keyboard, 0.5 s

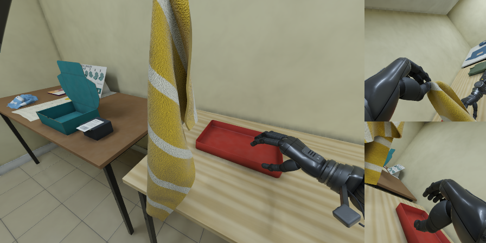R 247 303 324, -43 66 62, -38 -75 54, 59, tips 15 10 125, 22 84 125, 4 84 125, -13 85 122, -27 87 109. L -44 -82 281, 75 66 4, -66 75 -4, 0, tips 19 -47 121, 22 -60 126, 4 -53 123, -13 -51 122, -27 -53 110. Base. Head -3 20. Camera 484, 0 50 87, 100 -1 0

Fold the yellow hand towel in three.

R> x1 L> a1 s1 e8 l1
